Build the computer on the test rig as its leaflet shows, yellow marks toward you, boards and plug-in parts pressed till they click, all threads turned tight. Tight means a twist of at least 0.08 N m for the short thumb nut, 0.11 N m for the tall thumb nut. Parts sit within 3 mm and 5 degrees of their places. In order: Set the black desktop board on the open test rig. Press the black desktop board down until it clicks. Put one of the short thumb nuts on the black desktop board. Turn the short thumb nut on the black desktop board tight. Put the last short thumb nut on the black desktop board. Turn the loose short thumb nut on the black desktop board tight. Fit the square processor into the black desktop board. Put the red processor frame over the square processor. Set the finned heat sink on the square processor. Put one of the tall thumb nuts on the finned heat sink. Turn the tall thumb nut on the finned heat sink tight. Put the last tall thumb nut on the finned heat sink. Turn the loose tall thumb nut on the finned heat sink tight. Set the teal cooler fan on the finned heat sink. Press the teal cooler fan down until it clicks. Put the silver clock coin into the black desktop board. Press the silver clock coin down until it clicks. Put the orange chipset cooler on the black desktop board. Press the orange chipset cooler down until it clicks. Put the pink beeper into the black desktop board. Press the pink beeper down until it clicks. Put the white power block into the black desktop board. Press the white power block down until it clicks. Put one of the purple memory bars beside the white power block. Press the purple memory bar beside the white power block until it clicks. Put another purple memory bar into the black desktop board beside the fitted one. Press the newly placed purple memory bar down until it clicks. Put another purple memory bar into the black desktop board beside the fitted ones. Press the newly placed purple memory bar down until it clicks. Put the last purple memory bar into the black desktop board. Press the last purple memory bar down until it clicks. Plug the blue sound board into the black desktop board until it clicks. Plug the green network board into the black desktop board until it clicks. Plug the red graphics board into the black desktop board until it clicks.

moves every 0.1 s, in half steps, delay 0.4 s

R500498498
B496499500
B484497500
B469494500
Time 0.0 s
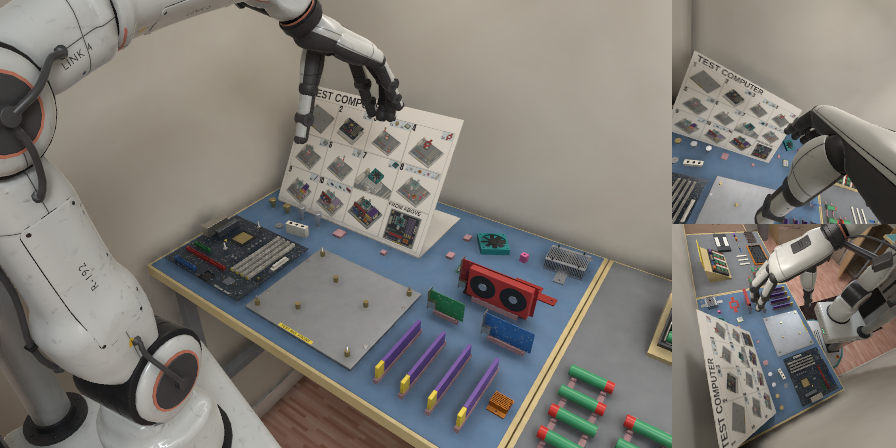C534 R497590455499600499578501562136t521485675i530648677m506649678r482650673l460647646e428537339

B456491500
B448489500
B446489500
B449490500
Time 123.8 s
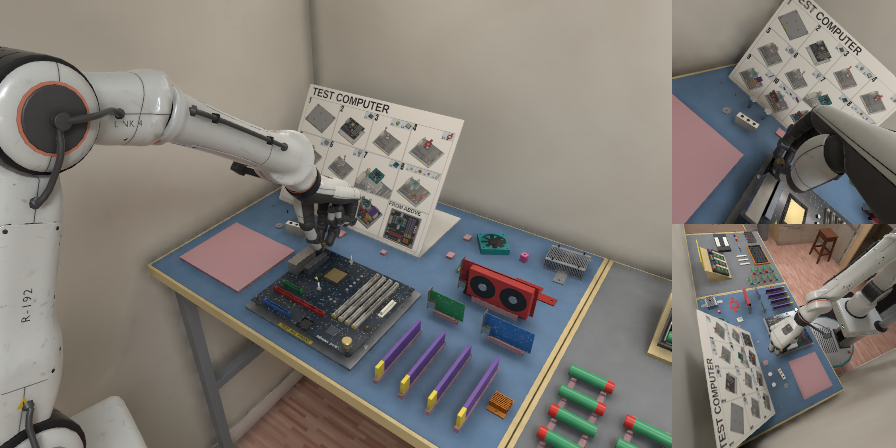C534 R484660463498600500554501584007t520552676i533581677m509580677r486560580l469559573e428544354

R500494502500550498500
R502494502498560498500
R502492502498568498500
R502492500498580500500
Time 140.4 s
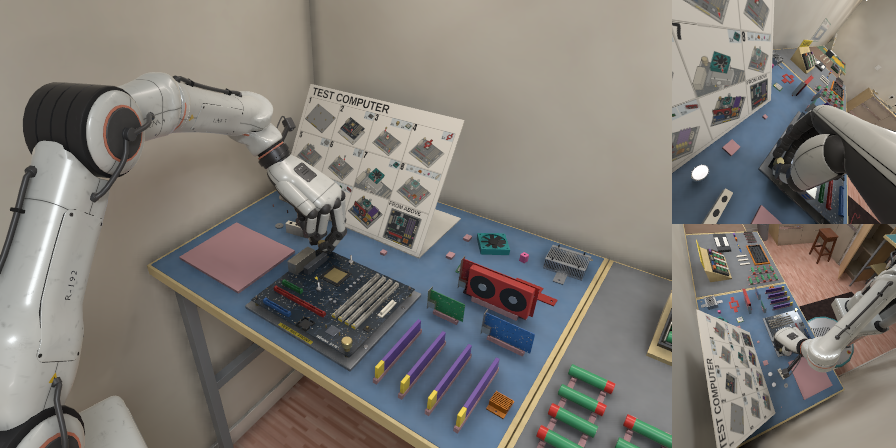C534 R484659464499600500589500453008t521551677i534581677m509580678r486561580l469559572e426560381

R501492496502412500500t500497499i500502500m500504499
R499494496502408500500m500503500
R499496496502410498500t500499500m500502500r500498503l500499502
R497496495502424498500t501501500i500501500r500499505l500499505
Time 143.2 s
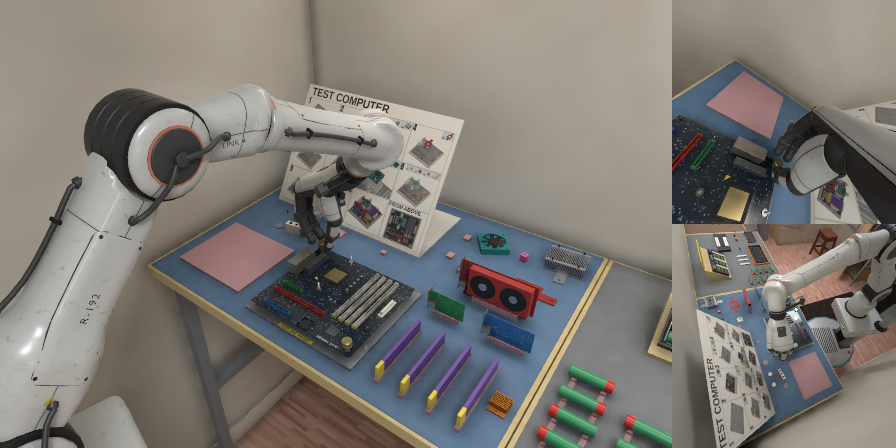C534 R484658464501600501419500559017t521547677i534585678m509586678r486557593l470556584e451563371

hold
hold
hold
Rt500502500i500499501m500497500
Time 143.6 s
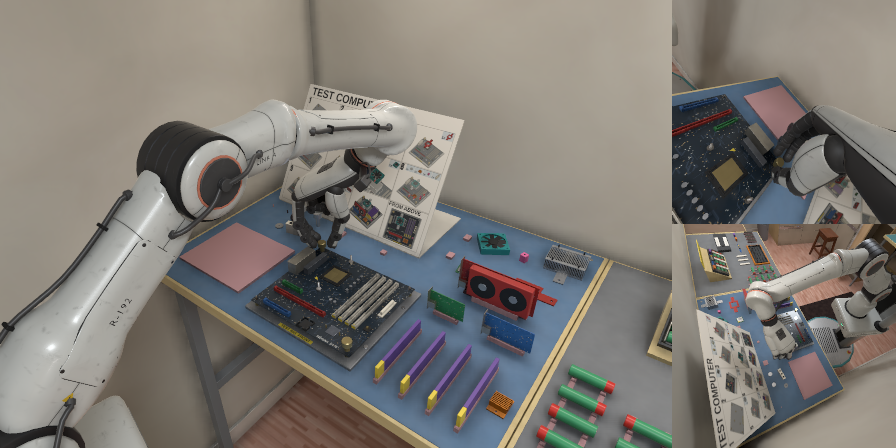C534 R485659464500600501405500531017t521547677i534585678m509586678r486557594l470556584e455573379

R500498498500504500500t500505500i500496501m500495500
R500498498500510500500i500495500m500494500
R501496496500520500500t500505500i499493500m500494500
R499498496500546500500t500499500i499493500m500499500
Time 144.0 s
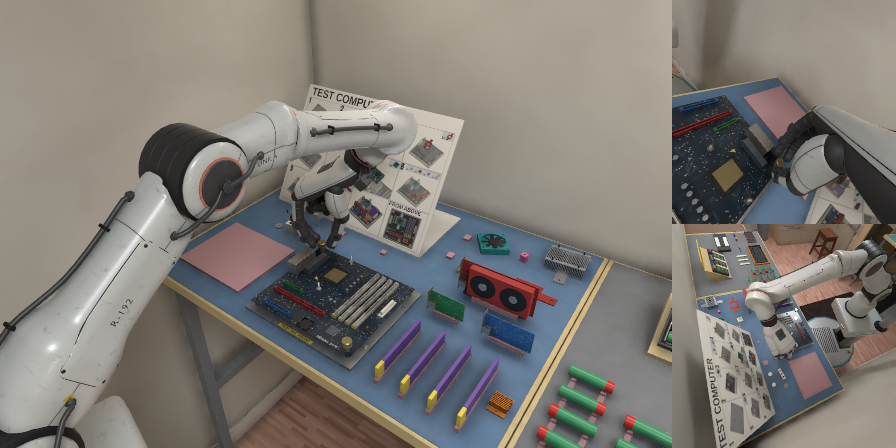C534 R484659464500600500405500531017t521547677i534585678m509586678r486557594l470556584e455573379

R498498498502572500500t501507498i499496499m500496498r500500499
R499498496502586500500t502514495i499495497m499493496r500500496l500500497
R501496496502592498500t503521493i498494496m499491495l501500496
R501496496502592498500i498493497r500500496l501501496
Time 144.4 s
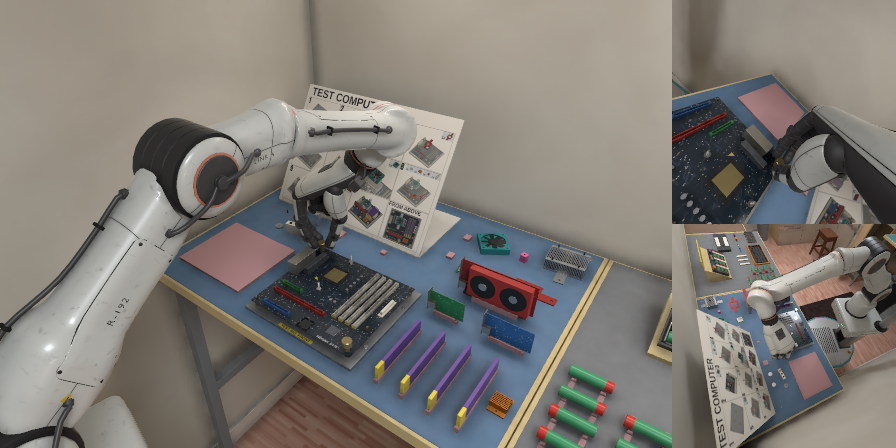C534 R484659464500600499412500548009t521550677i534580679m509581679r486557594l470556584e453568375

R498494498504584499500i498491497m500491496r500500496l501501496
R498494498503576497500r500500496
R498494498503566497500r500501496l500501497
R500494498503556497500r500501496l500501497
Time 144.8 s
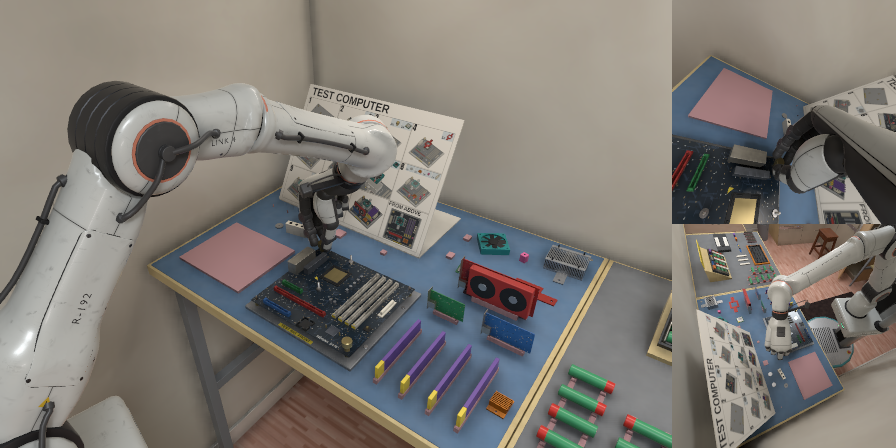C534 R484659464498600498461501592006t521552676i534580678m508580678r486557590l470556580e443553363

R500494500501548496500
R500494500500542498500r499501496l500501497
R500494500500538498500
R500494500500534498500
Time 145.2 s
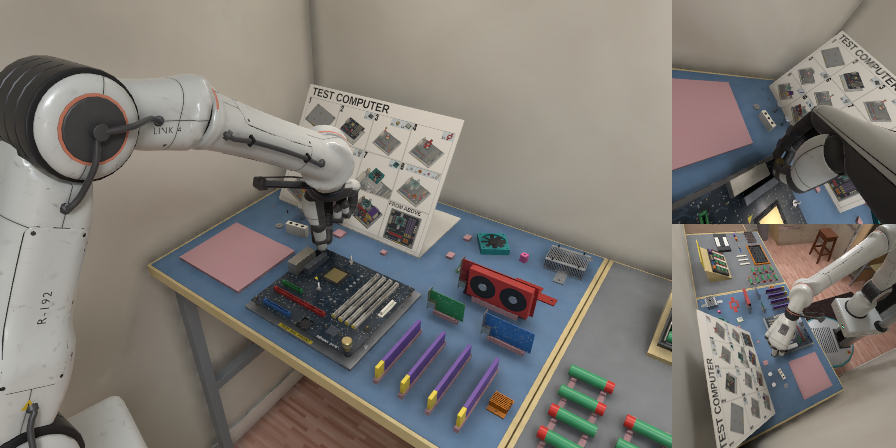C534 R484660463498600500511500599006t521552676i534580678m509580678r486558585l470558576e434546356

R500494500500530498500r500502498l500501499
R500494500500530498500
R498494500500528498500
R498494500500528498500
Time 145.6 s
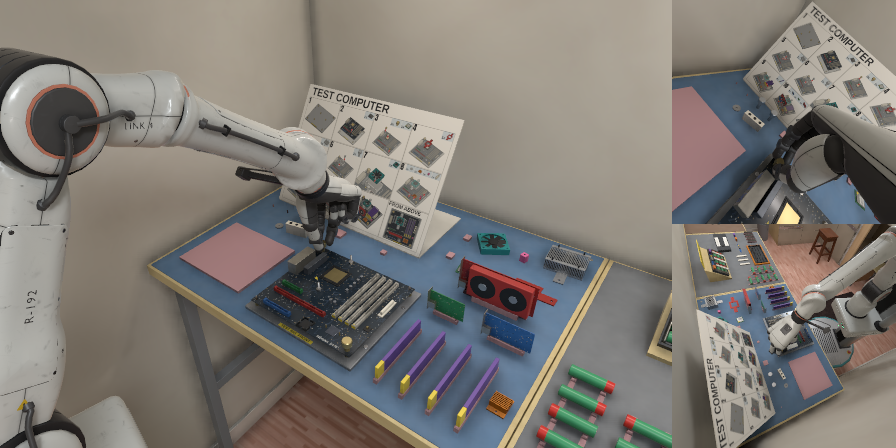C534 R484660463498600500540501592006t521552676i534579678m509580678r486558581l469559573e430544354

R500494500500532498500
R500494500498536498500
R500494500498540498500
R500494502498552500500
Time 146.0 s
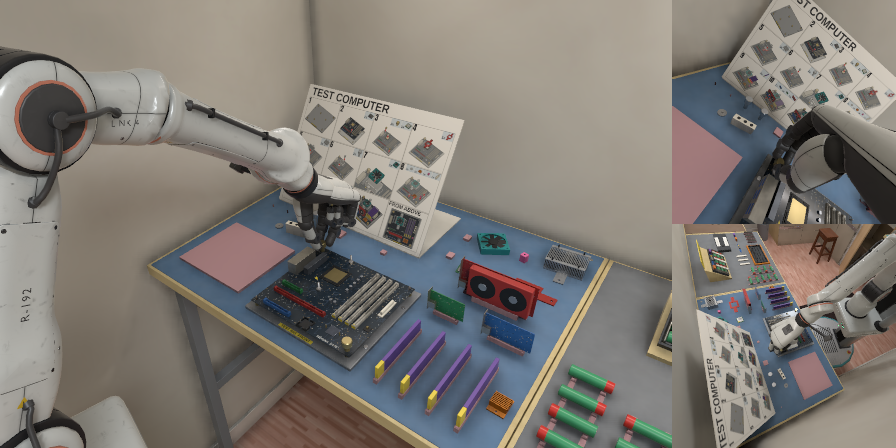C534 R484660463498600500560501580006t521552676i534579678m509580678r486560580l469560573e427544354

R500494500500562500500
R500494500498572498500
R500494500498582498500
R502494500498590500500
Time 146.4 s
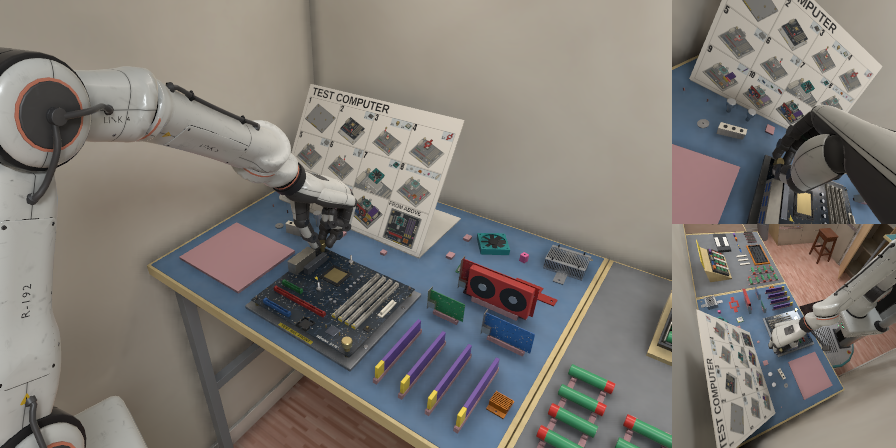C534 R484660463498600500582501557006t521552676i534579678m509580678r486560580l469560572e425544357

R502494500498592500500
R502494500496594499500
R500494498496568499500
R500494498498530500500
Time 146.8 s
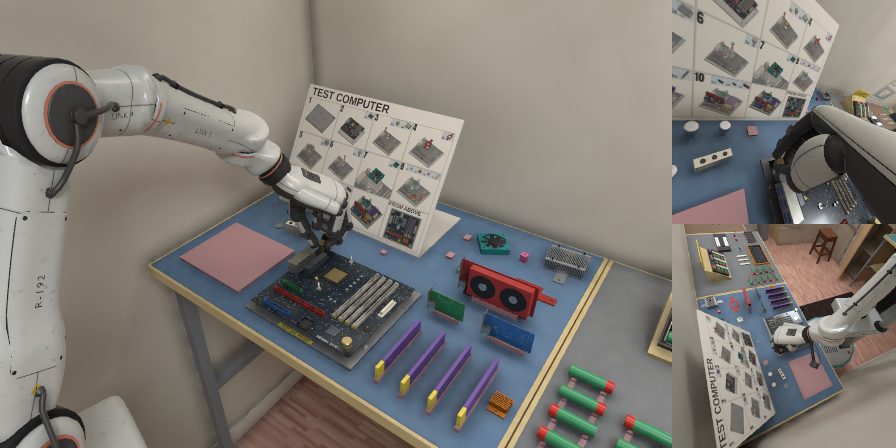C534 R484660464499600501600501500006t521552676i534579678m509580678r486560580l469560572e424550368

hold
hold
Rt503513496i498494498m499495498r500501500
R500494498500496500500t501504499i500498499m500498499
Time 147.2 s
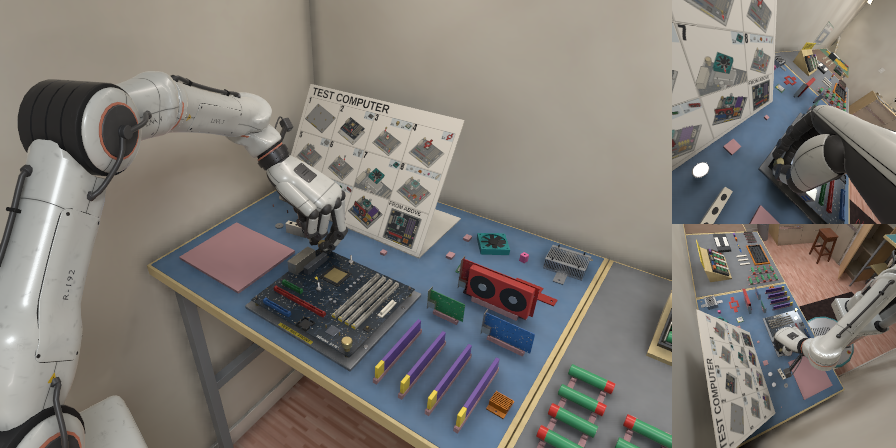C534 R484659464500600501588501453006t521552676i534579678m509580678r486560580l469560572e426559380

R500494498500486500500t500499500i500501500m500501500r500499500
R501492496500472500500t500499500i500501500m501501500r500499500
R501492496500446498500t500498500i500502500m500502500
R501494496500422498500t500498500i500503500m500502500
R499494496500410500500t500497500i500504500m500504500
